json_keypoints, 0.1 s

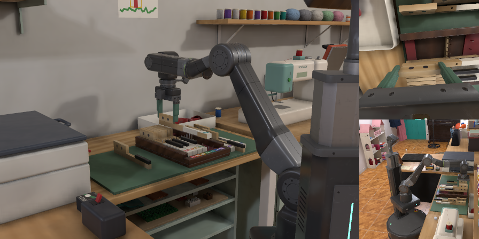R 572 397 121, -1 1 -100, -76 -65 0, 89. Base. Camera -905 351 469, 97 0 -24, 0 -100 0
{"arm": {"points": [572.8, 395.3, 241.2, 613.6, 431.9, 121.3, 530.5, 361.1, 121.1]}, "base": [0.0, 0.0, 0.000]}

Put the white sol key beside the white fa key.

{"arm": {"points": [572.8, 395.3, 236.1, 608.6, 427.6, 116.1, 535.4, 365.2, 116.1]}, "base": [-0.1, -0.2, 0.000]}
